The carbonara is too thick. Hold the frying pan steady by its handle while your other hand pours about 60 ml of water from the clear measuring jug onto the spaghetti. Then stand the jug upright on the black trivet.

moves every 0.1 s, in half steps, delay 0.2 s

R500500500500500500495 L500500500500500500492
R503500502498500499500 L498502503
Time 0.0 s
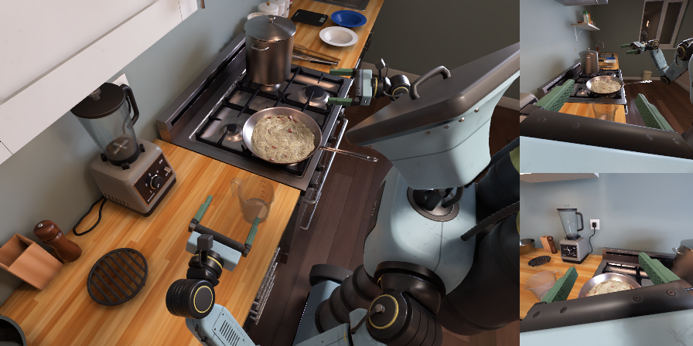C552 R562655462402509518515477596110e654710428 L489656345533506594591525467110e512708263

R509500505497502495494 L495504509498500499492
R521502506493502489500 L492510519498502499500
R531504509490504484495 L486516530496504499492
R540506511483506479500 L482522539494504498500
R545506508482506475494 L478526547494504498492
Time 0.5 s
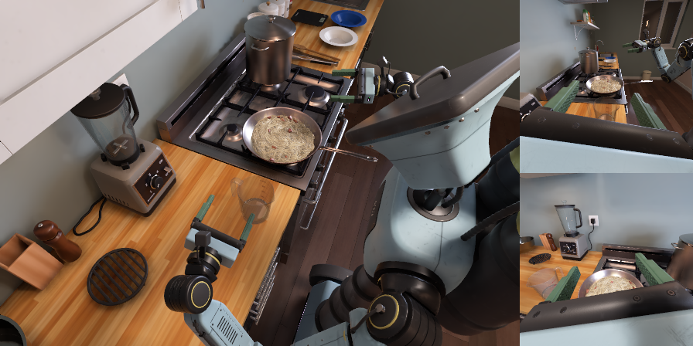C552 R566655463403515518515480597095e655708429 L488657348534507594591524465087e512707264

R547506502481506472500 L477528548494504498500
R545506498481506472495 L479528549494504498492
R541508494480506474500 L478526549494504498500
R536512490480506474495 L479526549492504497492
R533514488480508471500 L478530549493504497500
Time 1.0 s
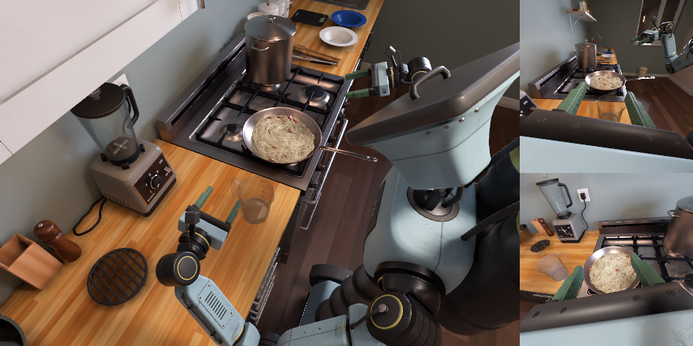C552 R578657463411541519518493598084e662699434 L482664361538512592589520460070e508705273

R530516485481506472495 L481530549492504497492
R525520484481506472500 L483530550492506497500
R521522483481506472494 L483530550491506498492
R518524481481506472500 L484530549490506497500
R515528481478508473495 L487530548490506497492
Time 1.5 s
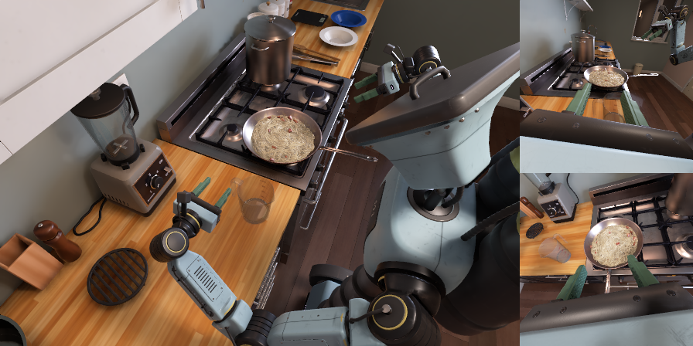C552 R586662460426566515525506597068e666689439 L477673375544517588587514454047e504701284

R513530480478506473500 L490532548490506497500
R511532480481506472497 L493534551488508496495
R507534478481506472500e507468511 L496534550487508494500
R504536475480506474500 L499534546487508494500
R503534477483506476500 L505530535488508496500
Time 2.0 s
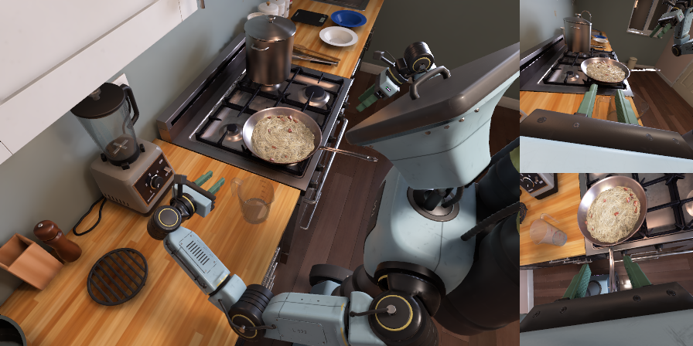C552 R590670454447585504534517592060e668680443 L474681389551525582584506446033e501693296

R501528480487504482500 L509524527490508497500
R500520484490504487500 L508516519491506498500
R500514490493502489500 L507510511494502498500
R502506494 L505506504
L502502501
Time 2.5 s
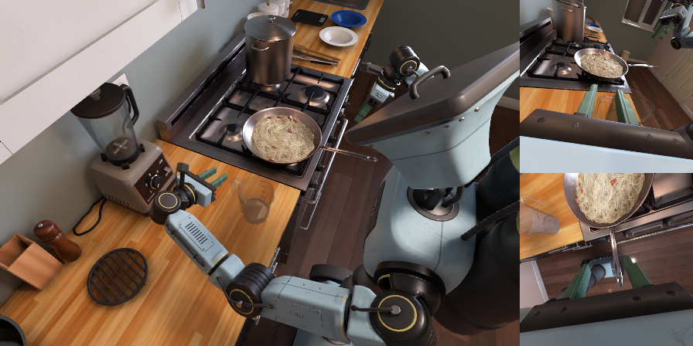C552 R590678449463593494542522588060e668675445 L476688397558530576580497440033e500686307

R500500500 L500500500500502500500
hold
hold
hold
R500504500 L500504500
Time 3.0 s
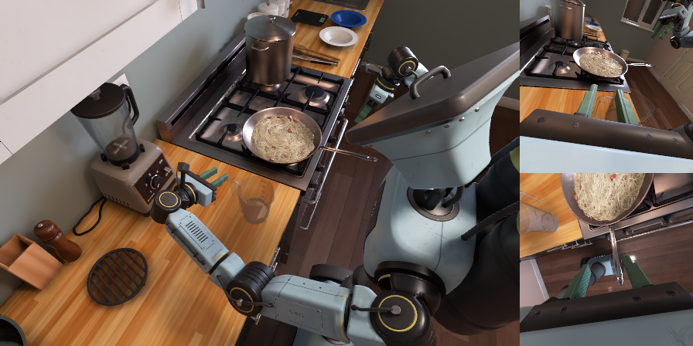C552 R591678448464593494542522588060e668674446 L476689397558531575580496440033e500686307

R500514500e502512501 L500514500e500518500
R500530500e500528503 L500528500e500534500
R500542500e499542502 L500540500e500544500
R500550500e500548497 L499550502e503546500
R500554500e502548494 L502554501e503546500
R500548500e502544497 L500548500e501544498
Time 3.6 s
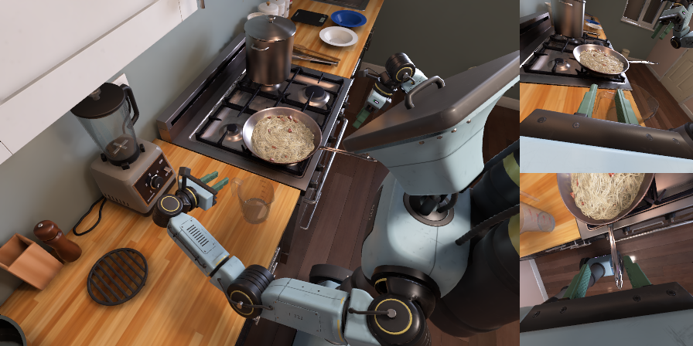C552 R591684448464593494542522588060e668680446 L476695397558531575580496440033e500692307

R500542500e500542500 L500542500e500542500
R500542500e500542500 L500542500e500542500
R500544500e500542500 L500542500e500544500
R500542500e500542500 L500542500e500544500
R500542500e499544502 L500544500e500544500
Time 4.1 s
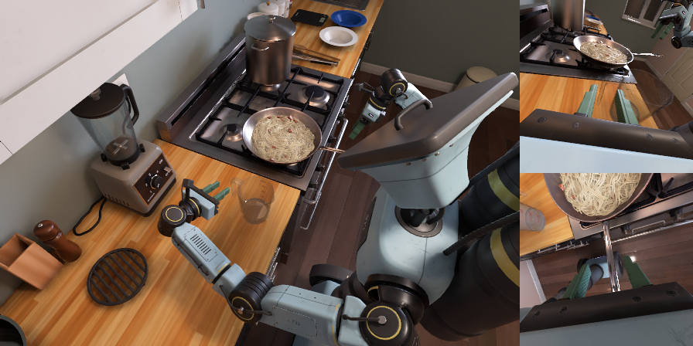C552 R591698448464593494542522588060e669693445 L477708398558531575580496440033e500704308

R500536500e498540503 L500538500e500542500
R500526500e495534506 L500526500e498536499
R500512500 L500512500
hold
hold
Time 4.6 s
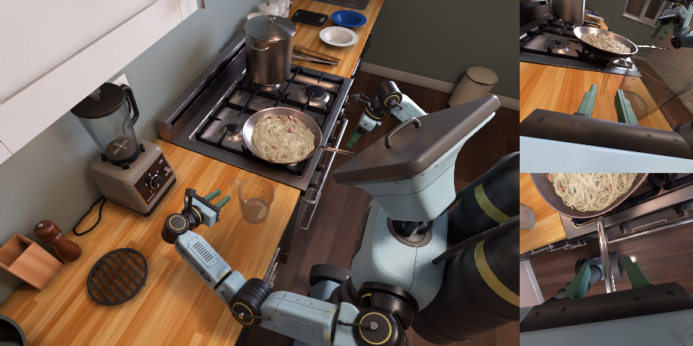C552 R591708448464593494542522588060e668704446 L477719397558531575580496440033e500716308

L500502500
R500502500
R500502500500500500497
R494512498498500499497 L505508507500498500500
R488524496498502499495 L512518517500494500500
